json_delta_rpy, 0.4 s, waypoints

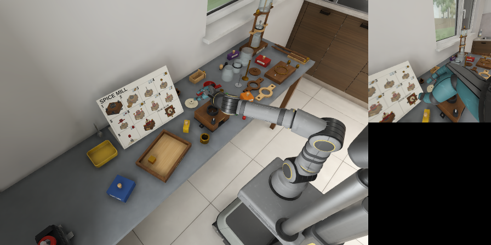R 543 139 1178, 68 41 -61, 52 -85 0, 18, tips 13 18 105, 12 60 105, 5 37 62. Base. Camera 37 604 1856, 49 -37 -79, -62 -79 -1

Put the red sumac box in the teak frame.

{"arm": {"position": {"x": 0.2, "y": -0.2, "z": -0.1}, "rotation": {"roll": 0.0, "pitch": 0.1, "yaw": 0.0}, "grip": 0.23, "index": {"index_x": -0.3, "index_y": 0.2, "index_z": 0.0}, "middle": {"middle_x": -0.1, "middle_y": 0.0, "middle_z": 0.1}}, "base": {"forward": 44.0, "left": -66.8, "turn_left": -5.2}}
